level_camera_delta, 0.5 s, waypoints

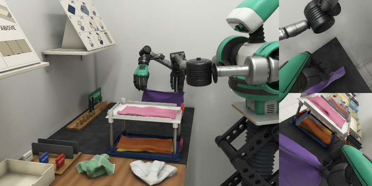R 25 365 1506, 0 100 1, -21 1 -98, 0, tips 20 49 120, 21 62 126, 5 42 123, -12 47 122, -28 49 109. L 219 365 1462, 1 100 -1, -16 0 -99, 0, tips 14 -51 123, 21 -63 125, 4 -62 125, -13 -59 121, -28 -61 109. Base. Camera 556, 0 25 97, 100 0 0

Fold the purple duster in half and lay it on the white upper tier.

R494448487500501500500t497503499i499489496m500499499r500500500l500500500 L493448487500501500500t503483493i499509498m500504499r500501500l500501500 B500500500
